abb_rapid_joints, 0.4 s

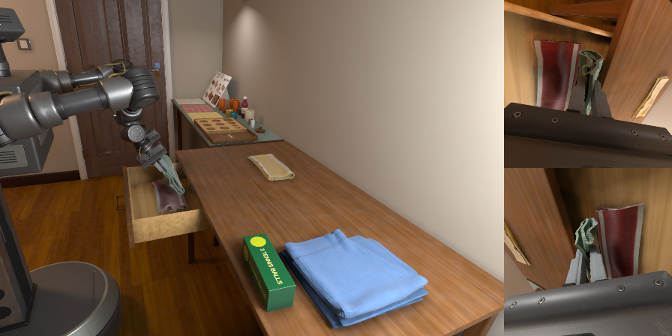R joints 105 -1 -119 112 -72 -28 116, 532 -51 816, 55 -3 -83, -83 3 -55, 9. L joints 100 19 -115 120 -71 -35 97, 541 146 815, 55 -2 -83, 83 -4 55, 11. Torso joints 621. Base. Camera 340 -1204 1353, 42 81 -41, 90 -43 6
T_ROB_R: MoveAbsJ [104.6,-1.0,-119.3,112.2,-71.5,-27.7,115.6], vmax, fine, tool0;
T_ROB_R: g_MoveTo 8.8;
T_ROB_L: MoveAbsJ [100.3,19.4,-115.0,120.4,-70.7,-35.3,97.1], vmax, fine, tool0;
T_ROB_L: g_MoveTo 11.2;
Set_torso [621.3];
Set_base [0.0,0.0,0.0];

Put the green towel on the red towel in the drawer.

T_ROB_R: MoveAbsJ [102.1,-0.6,-121.0,108.2,-69.4,-30.4,112.0], vmax, fine, tool0;
T_ROB_R: g_MoveTo 7.7;
T_ROB_L: MoveAbsJ [97.5,19.8,-115.2,116.0,-67.6,-37.9,91.7], vmax, fine, tool0;
T_ROB_L: g_MoveTo 8.8;
Set_torso [622.8];
